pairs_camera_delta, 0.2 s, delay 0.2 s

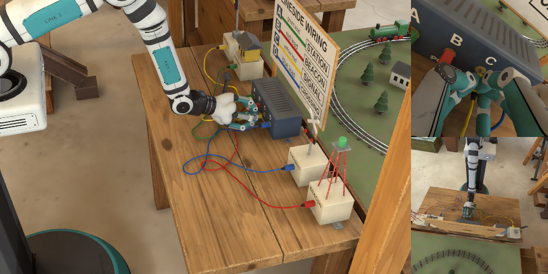R 155 -71 1546, 91 15 40, 8 85 -51, 6, tips 0 -10 141, 3 -1 137, 6 7 140, -2 13 142, -11 -9 142. Base. Camera 997, 0 -76 -65

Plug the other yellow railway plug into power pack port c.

position x=+6 y=-1 z=+1 rotation rx=+0.0 ry=+0.3 rz=-0.2 grip=+8 thumb thumb_x=+0 thumb_y=+18 thumb_z=-14 index index_x=-19 index_y=+7 index_z=-17 middle middle_x=-17 middle_y=-22 middle_z=-22 ring ring_x=+13 ring_y=-29 ring_z=-25 little little_x=+27 little_y=+17 little_z=-25 | base forward=+0 left=+0 turn_left=+0.0
